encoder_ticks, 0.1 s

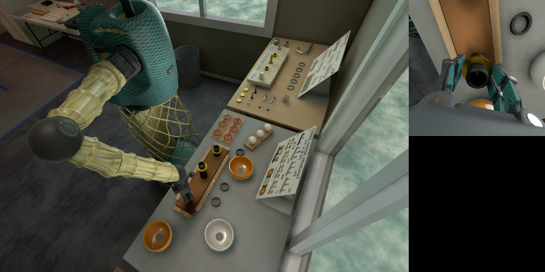R joints 127 56 -1 122 -107 -30 2, 479 -476 114, 1 0 -100, 83 -55 1, 57. Torso joints 831. Base. Camera 828 -752 1144, -33 51 -80, 90 43 -10
3495,2688,2036,3433,828,1702,2076,57,831,0,0,2048

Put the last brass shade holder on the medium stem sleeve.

3494,2687,2036,3432,830,1703,2074,72,831,0,0,2048
